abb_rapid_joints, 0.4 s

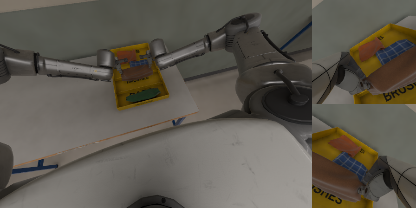R joints 69 52 -93 106 31 -59 100, 683 -157 901, 1 7 -100, 100 -8 0, 0, tips 17 39 134, 18 54 135, 7 49 68, -11 46 60. L joints 83 38 -109 101 35 -55 113, 689 52 902, 0 -7 -100, -100 -3 0, 0, tips 17 -41 135, 18 -54 135, 7 -48 68, -11 -47 60. Torso joints 782. Base. Camera 116 -20 1458, 41 -14 -90, -31 -95 0
T_ROB_R: MoveAbsJ [68.5,51.5,-93.5,106.3,30.8,-58.7,99.8], vmax, fine, tool0;
T_ROB_R: g_MoveTo 0.0;
T_ROB_R: Set_thumb [16.6,39.0,134.2];
T_ROB_R: Set_index [18.5,53.6,135.1];
T_ROB_R: Set_middle [6.6,48.7,67.7];
T_ROB_R: Set_ring [-11.1,46.4,60.0];
T_ROB_L: MoveAbsJ [83.3,38.5,-109.1,101.0,35.0,-54.8,112.9], vmax, fine, tool0;
T_ROB_L: g_MoveTo 0.0;
T_ROB_L: Set_thumb [16.9,-41.2,135.1];
T_ROB_L: Set_index [18.1,-54.4,135.3];
T_ROB_L: Set_middle [7.0,-48.5,67.9];
T_ROB_L: Set_ring [-10.7,-47.1,60.2];
Set_torso [781.5];
Set_base [0.0,0.0,0.0];

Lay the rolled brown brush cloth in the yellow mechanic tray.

T_ROB_R: MoveAbsJ [66.7,51.1,-94.4,106.4,27.9,-58.6,101.7], vmax, fine, tool0;
T_ROB_R: Set_thumb [22.6,81.7,111.3];
T_ROB_R: Set_index [27.2,13.4,108.3];
T_ROB_R: Set_middle [6.5,48.2,68.1];
T_ROB_R: Set_ring [-11.1,46.2,60.3];
T_ROB_L: MoveAbsJ [81.1,38.0,-109.4,101.2,32.1,-55.5,114.6], vmax, fine, tool0;
T_ROB_L: g_MoveTo 0.6;
T_ROB_L: Set_thumb [23.6,-86.5,109.4];
T_ROB_L: Set_index [28.0,-12.4,107.3];
T_ROB_L: Set_middle [7.0,-48.3,67.6];
T_ROB_L: Set_ring [-10.7,-47.2,60.2];
Set_torso [785.5];
Set_base [0.0,-0.2,0.0];
